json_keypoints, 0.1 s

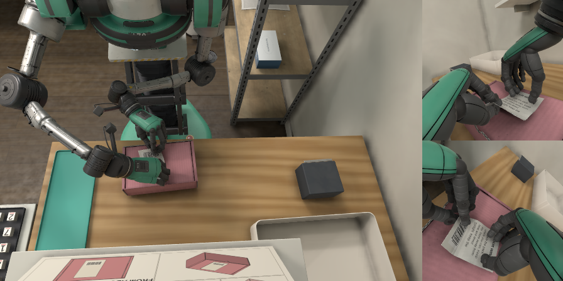R 489 6 871, -5 1 -100, -2 100 1, 31, tips 15 24 124, 21 70 125, 4 70 125, -13 70 122, -28 73 109. L 417 13 884, 65 16 -74, -36 -79 -49, 0, tips 14 -43 123, 22 -49 125, 4 -56 124, -13 -47 121, -27 -51 110. Base. Camera 776 121 1696, -42 9 -90, 10 99 5
{"right": {"points": [494.6, 5.7, 991.2, 489.4, -18.9, 871.2, 488.3, 31.8, 871.6], "thumb": [15.0, 24.0, 124.3], "index": [21.0, 69.8, 125.3], "middle": [4.0, 69.6, 125.1], "ring": [-12.6, 70.3, 121.7], "little": [-27.6, 72.7, 109.2]}, "left": {"points": [338.9, -5.8, 973.3, 413.3, 5.1, 879.3, 420.6, 21.0, 889.0], "thumb": [14.1, -43.0, 123.2], "index": [22.4, -48.9, 125.2], "middle": [4.4, -56.0, 124.5], "ring": [-13.0, -47.3, 120.7], "little": [-27.2, -50.8, 109.5]}, "base": [0.0, 0.0, 0.000]}

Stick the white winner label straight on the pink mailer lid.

{"right": {"points": [493.9, 5.3, 983.1, 488.8, -19.1, 863.0, 487.9, 31.9, 863.5], "thumb": [15.1, 23.7, 124.4], "index": [21.0, 69.7, 125.8], "middle": [4.0, 69.5, 125.8], "ring": [-12.6, 70.2, 121.7], "little": [-27.1, 72.3, 109.2]}, "left": {"points": [338.9, -6.0, 973.3, 413.3, 4.9, 879.3, 420.6, 20.8, 889.0], "thumb": [22.3, -53.8, 119.2], "index": [20.1, -38.7, 121.3], "middle": [3.7, -53.8, 123.7], "ring": [-13.1, -47.4, 120.7], "little": [-27.1, -51.3, 109.5]}}
